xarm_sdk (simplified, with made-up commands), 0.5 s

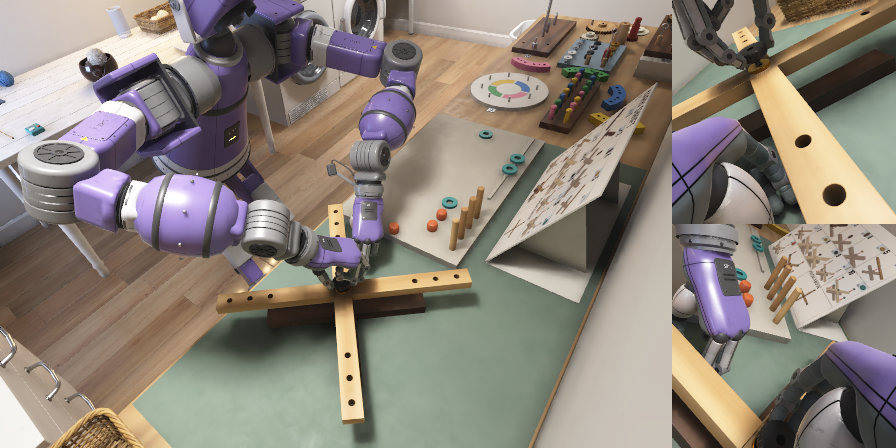R 534 -189 110, 0 0 -100, 55 83 0, 25, tips 15 27 124, 24 67 125, 6 67 125, -10 43 56. L 471 -58 19, -13 -11 -98, -65 76 0, 20, tips 15 -29 124, 23 -64 125, 6 -65 125, -10 -40 66. Base. Camera 876 -542 736, -49 52 -70, 79 61 -10
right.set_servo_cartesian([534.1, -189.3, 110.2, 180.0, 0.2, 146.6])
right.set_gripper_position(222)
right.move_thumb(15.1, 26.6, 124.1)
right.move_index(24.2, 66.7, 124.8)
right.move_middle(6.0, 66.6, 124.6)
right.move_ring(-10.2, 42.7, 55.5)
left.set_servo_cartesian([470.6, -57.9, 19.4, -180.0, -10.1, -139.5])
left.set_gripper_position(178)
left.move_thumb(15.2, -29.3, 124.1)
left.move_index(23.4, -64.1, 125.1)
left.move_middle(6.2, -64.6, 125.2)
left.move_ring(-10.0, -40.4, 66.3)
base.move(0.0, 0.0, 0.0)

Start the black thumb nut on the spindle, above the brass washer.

right.set_servo_cartesian([533.6, -188.2, 108.3, 179.6, 0.1, 117.8])
right.set_gripper_position(92)
right.move_thumb(17.5, 52.7, 115.7)
right.move_index(22.3, 55.0, 121.9)
right.move_middle(5.7, 55.3, 120.2)
right.move_ring(-10.2, 42.0, 56.1)
left.set_servo_cartesian([471.2, -57.9, 19.2, -180.0, -10.1, -139.5])
left.set_gripper_position(176)
left.move_thumb(15.3, -29.2, 124.1)
left.move_index(23.4, -64.0, 125.1)
left.move_middle(6.2, -63.9, 125.0)
left.move_ring(-10.0, -40.4, 66.4)
base.move(0.1, 0.1, 0.0)
